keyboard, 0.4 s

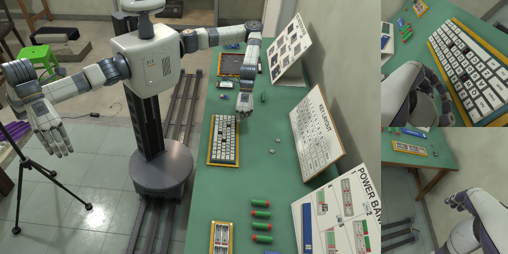R -413 587 580, 0 100 0, 62 0 -78, 96, tips 15 -12 123, 21 106 124, 4 106 125, -13 107 122, -28 104 102. L 210 850 950, 1 100 0, 21 0 98, 5, tips 18 -32 107, 18 -60 109, 6 -43 64, -9 -41 57, -21 -41 52. Camera 896, -2 68 73, 100 2 0

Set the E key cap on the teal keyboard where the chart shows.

L> a39 f11 s19 q3 x5 middle 0 -1 -1 ring 0 -1 -1 little 0 -1 -1
